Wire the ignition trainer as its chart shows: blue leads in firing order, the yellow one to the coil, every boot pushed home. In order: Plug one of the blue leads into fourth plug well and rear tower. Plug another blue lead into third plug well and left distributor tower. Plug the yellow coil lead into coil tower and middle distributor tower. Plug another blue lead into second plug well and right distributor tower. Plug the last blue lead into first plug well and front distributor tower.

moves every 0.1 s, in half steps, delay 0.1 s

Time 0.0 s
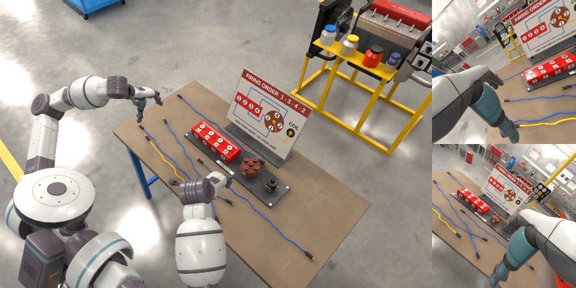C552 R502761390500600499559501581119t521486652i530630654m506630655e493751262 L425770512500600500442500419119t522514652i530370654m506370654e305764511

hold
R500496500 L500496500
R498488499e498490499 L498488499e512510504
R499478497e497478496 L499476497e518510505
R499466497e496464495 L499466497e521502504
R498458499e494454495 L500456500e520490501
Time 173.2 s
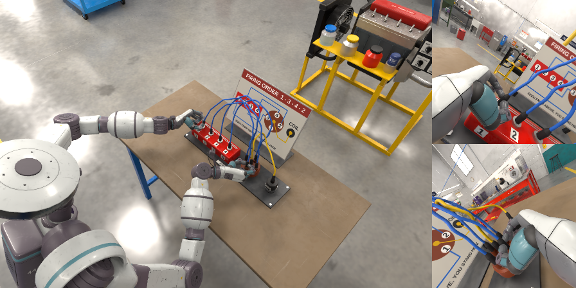C552 R544817464560540569576500435001t529541633i531570635m509556578e473834338 L490819534589543483481500402001t527458633i527429635m509444578e324784498

hold
Li503515491
hold
L497508501
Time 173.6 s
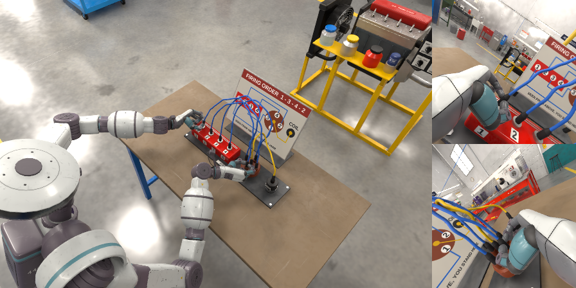C552 R544817464560540569576500435001t529541633i531570635m509556578e473834339 L490819534588544483481500402001t527458633i528429635m509444578e324783498

hold
hold
L492506503
L487508503
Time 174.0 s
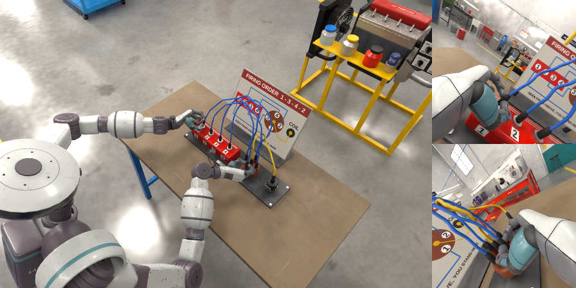C552 R544817464560540569576500435001t529541633i531570635m509556578e473834339 L490819534588544483481500402001t527458633i531429635m509444578e324783498

L487510504
L491514504
hold
hold
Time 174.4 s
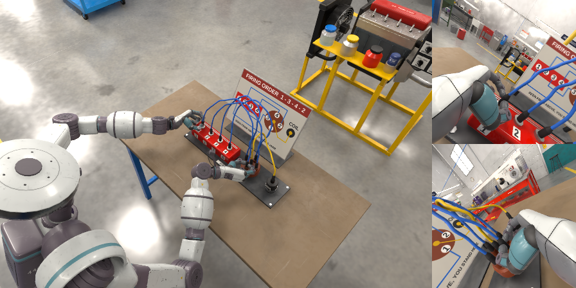C552 R544817464560540569576500435001t529541633i531570635m509556578e473834338 L488820534588544483481500402001t527458633i531429635m509444578e323784498

hold
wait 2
R496508498 L495512504
R496512495e502500492 L493514505
R496518495e503502490 L493520505
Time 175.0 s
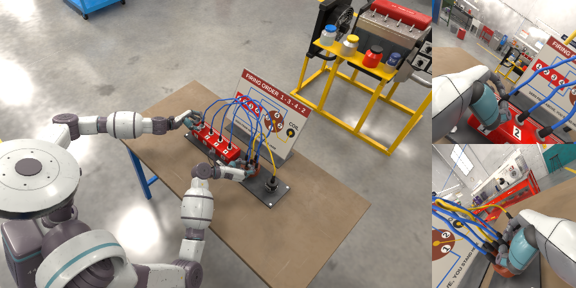C552 R544817464560540569576500435001t529541633i531570635m509556578e472834338 L488820534588543483481500402001t527458633i531429635m509444578e323784498

R496520498 L495526504
R497526501 L496530503
R499530502t500516493i500483489 L495532504
R499534502 L498532504
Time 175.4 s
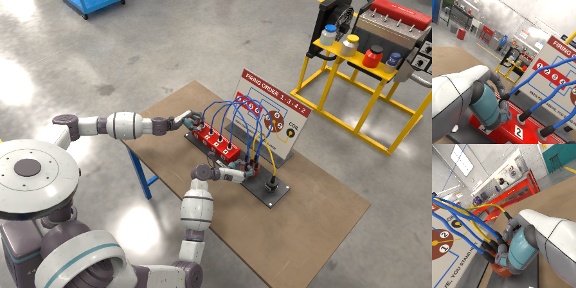C552 R543819463560540570576500435001t530542633i531571635m509556578e473834337 L488821534589543483481500402001t528458633i531429635m509444578e323785497

R498532504 L498534504t499484492i499515492
R498530504t496517491i502485491 L498534504
hold
R500520504 L501522503
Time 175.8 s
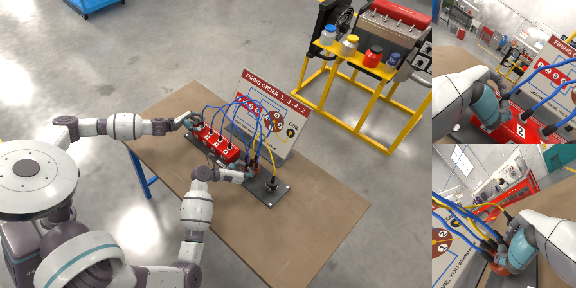C552 R543821463560539570576500435002t532541633i528571635m509556578e472834337 L488823534589543483481501402001t530458633i535429635m509444578e323786497

R500510504 L501512503
R500500504 L502504501
R500492504 L502496501e498490504
R500492504 L502496501
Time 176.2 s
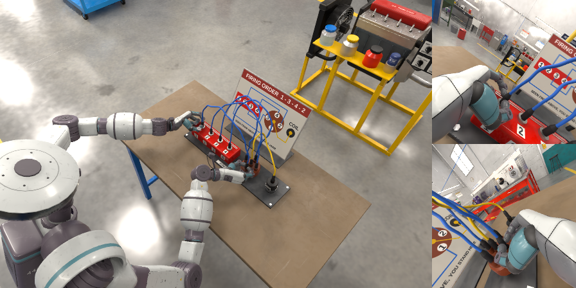C552 R543820463560540569576500435002t531542633i527571635m509556578e472835337 L488822534588544483481500402001t530458633i535429635m509444578e323785497

hold
L499498502i495513492
hold
hold
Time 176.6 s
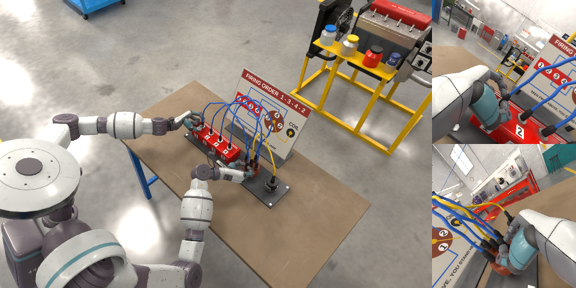C552 R543820464560540569576500435002t528542633i527572636m509556578e472834338 L488822534588544483481499402001t527458633i534430635m509444578e323784498

hold
hold
hold
hold
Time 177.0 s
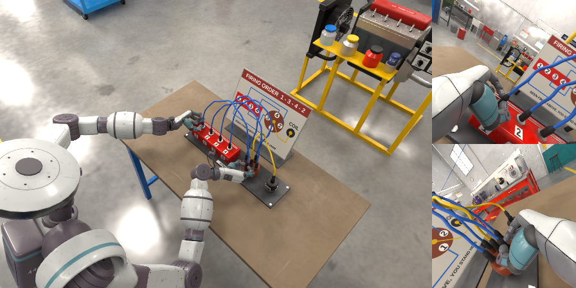C552 R543820464560540569576500435002t528542633i527572636m509556578e472834338 L488821534588543483481500402001t525458633i529429635m509444578e323784498

hold
hold
Rt500515493i503485491 Lt501485493
Rt500507497i501493496 Lt500493497i500507497
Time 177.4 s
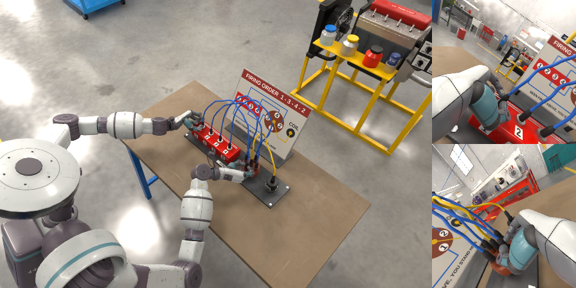C552 R543820464560540569576500435002t528542633i527572636m509556578e472834338 L488821534588543483481500402001t525458633i529429635m509444578e323784498

Rt500499500i501500500 Lt500501500i500501500
Ri500501500 Li500499500
Rt500499500
Rt500499500i499501500 Lt500500499i500499499
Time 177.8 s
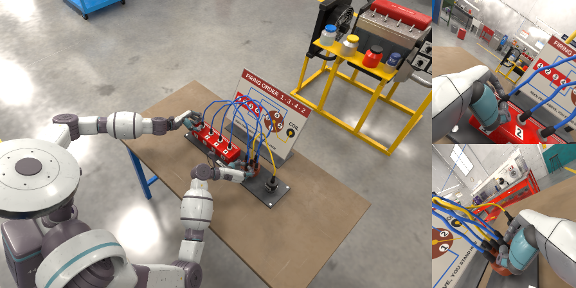C552 R543819463560540569576500435003t527541634i527573637m509556578e472834338 L488821534588544483481500402004t525460634i529428636m509444578e323784498

Rt501498500i500502500 Lt500502500i500498500
Rt500494499i499507499m500499502 Lt500506500i500493500m500501502
Rt499490500i499510499m500499507 Lt499509500i498490500m500501507
Rt497493500i499508499 Lt499506500
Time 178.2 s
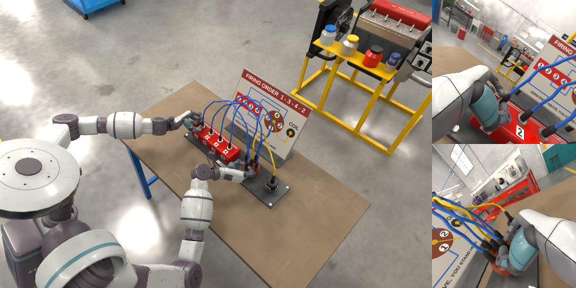C552 R543819464560540569576500435007t527538633i526576636m509556579e472834338 L488822534588544483481500402007t525462634i529425635m509444579e323784498

Rt498498500m500500507 Lt499502500i498496500m500500507
Rt498502500i500501500m500500507 Lt499499500m500500507
Rm500500506 Li499500500m500500506
Rm500499505 Lm500500505
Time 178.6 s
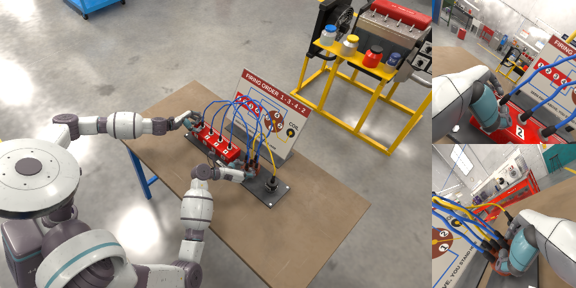C552 R543819463560540569576500435016t525533633i526583635m509555588e472834338 L488822534588544483481500402016t524467634i526417635m509445588e323784498

hold
hold
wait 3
R490496488 L487496500
R474492471e499508475 L466490501
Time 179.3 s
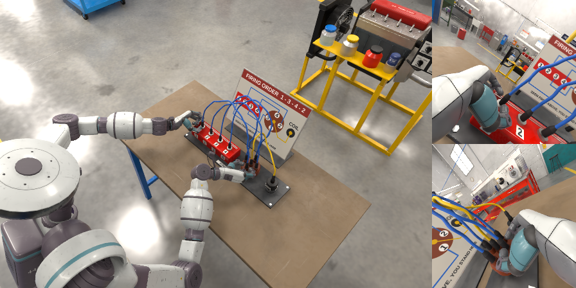C552 R543819463560540569576500435015t524533633i526583635m509554593e472834338 L488822534588544483481500402016t524467634i526417635m509445593e323784498

R457486453e494514459 L445486494
R445484441e487518451 L431482481
R436478432e481520445 L422476469
R430476426e478520442 L416474462
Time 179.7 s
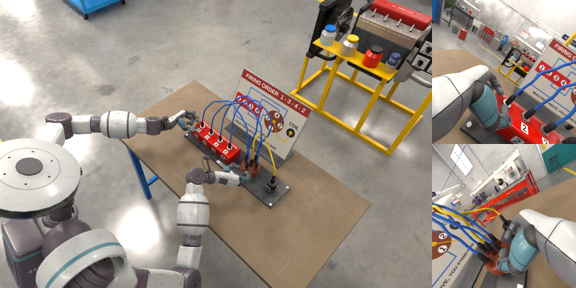C552 R536817456560540569576500435015t524533633i526583635m509554593e471837330 L479819533588544483481500402016t524467634i526417635m509445593e314781497

R426472424e477520443 L414472458
R426474424e476518445 L414470456
R435478433e479514453 L425474462
R449482447e483510462 L441482470
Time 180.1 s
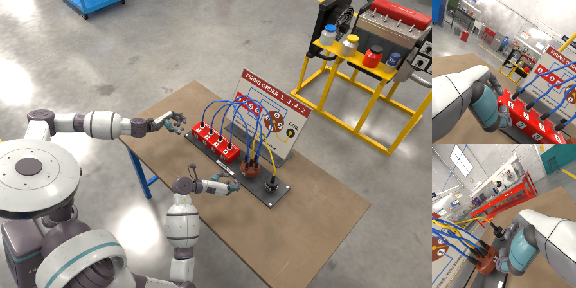C552 R522812441559540570576500435015t524533633i526583635m509554593e466841319 L461814525588544484482500402016t524467634i526417635m509445593e296773494

R469492468 L466492483
R487498486 L486498493
hold
L501502503
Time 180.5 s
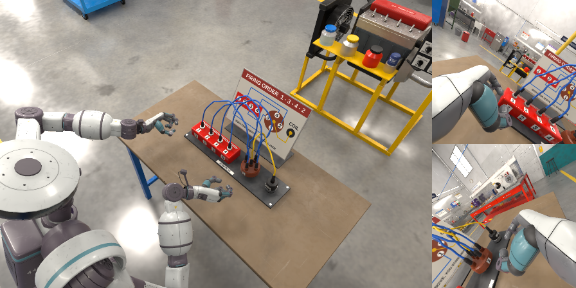C552 R514809433560540569576500435015t524533633i526583635m509554593e463842313 L453811521588544483481500402016t524467634i526417635m509445593e289767492

hold
hold
hold
R497500501 L498498499
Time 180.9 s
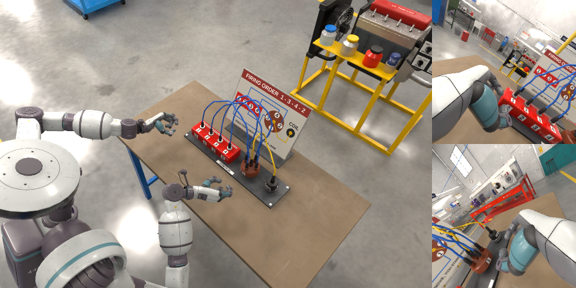C552 R514810433560540569576500435015t524533633i526583635m509554593e463842313 L453811521588544483481500402016t524467634i526417635m509445593e288767492

hold
hold
hold
hold
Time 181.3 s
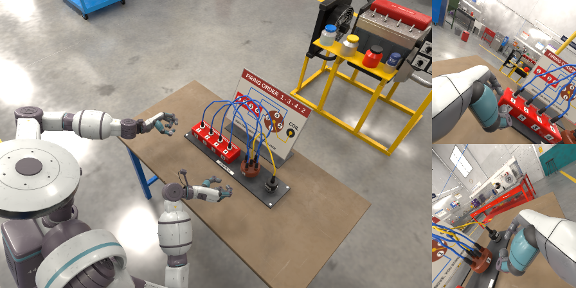C552 R514809433560540569576500435015t524533633i526583635m509554593e463842313 L453811521588544483481500402016t524467634i526417635m509445593e288766492

hold
hold
hold
hold
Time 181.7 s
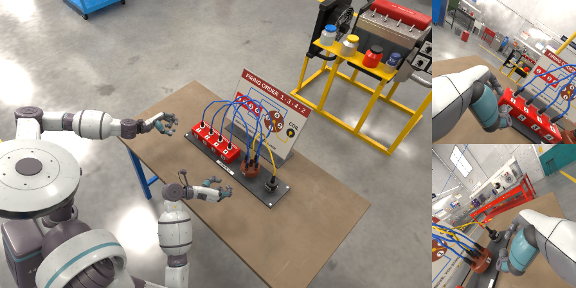C552 R514810433560540569576500435015t524533633i526583635m509554593e463842313 L453811521588544483481500402016t524467634i526417635m509445593e288767492

hold
hold
